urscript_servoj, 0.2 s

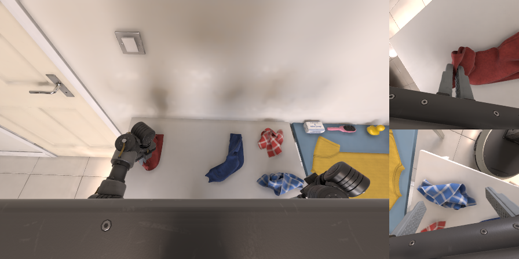R joints -15 -6 35 127 11 -112 -76, 235 -421 930, 0 0 -100, -51 86 0, 110. L joints 8 2 -5 81 -34 -107 84, 398 253 821, -24 23 -94, 68 -66 -33, 7. Torso joints 939. Base. Head 0 60. Camera 117 0 1618, 50 0 -87, 0 -100 0
servoj([-0.2578, -0.0999, 0.6194, 2.2188, 0.1872, -1.9546, -1.3330]) # right
rq_move(0) # right
servoj([0.1456, 0.0355, -0.0844, 1.4138, -0.5878, -1.8660, 1.4633]) # left
rq_move(238) # left
set_torso([0.939])
set_base([0.000, 0.000, 0.0000])
set_head([-0.0004, 1.0463])

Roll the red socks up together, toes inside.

servoj([0.2192, 0.0346, -0.1593, 1.2917, -0.5539, -1.9332, 1.5114]) # left
